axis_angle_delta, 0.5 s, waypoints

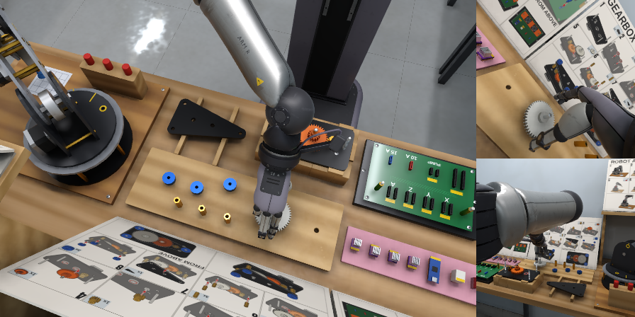R 627 -22 57, 0 0 -100, 100 3 0, 79, tips 13 -7 104, 20 85 106, 5 85 105, -8 34 55. Base. Camera 809 -19 661, -39 -14 -91, -31 95 -2

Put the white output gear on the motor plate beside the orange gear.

position: 0.0 0.1 -2.7; rotation: 0.09 -1.00 0.03 0.2; gripper: 7.9; thumb: 0.0 0.0 0.0; index: 0.1 0.0 0.0; middle: 0.0 0.0 0.0; ring: 0.0 0.0 -0.1
base: 0.0 0.0 0.0
